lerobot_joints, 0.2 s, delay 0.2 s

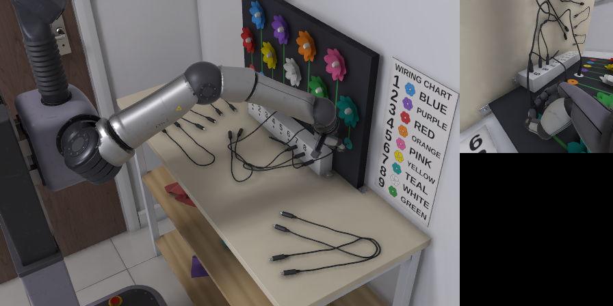R joints 122 10 -12 63 -132 43 25, 669 -257 118, 61 -30 -73, 0 93 -37, 3, tips 15 27 91, 15 47 92, 6 38 52, -8 36 47. Torso joints 724. Base. Camera -104 -1130 1013, 36 70 -62, 87 -50 -6
{"j1.pos": 122.1, "j2.pos": 10.1, "j3.pos": -11.8, "j4.pos": 63.0, "j5.pos": -132.2, "j6.pos": 42.5, "j7.pos": 25.5, "grip.pos": 3, "thumb_x.pos": 15.1, "thumb_y.pos": 27.4, "thumb_z.pos": 90.5, "index_x.pos": 15.3, "index_y.pos": 47.3, "index_z.pos": 92.1, "middle_x.pos": 5.7, "middle_y.pos": 37.8, "middle_z.pos": 52.5, "ring_x.pos": -8.3, "ring_y.pos": 35.9, "ring_z.pos": 46.5, "t1.pos": 724.2, "forward.pos": 0.0, "left.pos": 0.0, "turn_left.pos": 0.0}

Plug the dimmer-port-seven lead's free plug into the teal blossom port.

{"j1.pos": 120.1, "j2.pos": 9.8, "j3.pos": -12.3, "j4.pos": 59.5, "j5.pos": -132.3, "j6.pos": 43.9, "j7.pos": 26.9, "grip.pos": 0, "thumb_x.pos": 14.1, "thumb_y.pos": 33.4, "thumb_z.pos": 88.5, "index_x.pos": 16.3, "index_y.pos": 42.1, "index_z.pos": 89.3, "middle_x.pos": 5.7, "middle_y.pos": 37.8, "middle_z.pos": 52.4, "ring_x.pos": -8.2, "ring_y.pos": 35.1, "ring_z.pos": 47.0, "t1.pos": 724.2, "forward.pos": 0.0, "left.pos": 0.0, "turn_left.pos": 0.0}
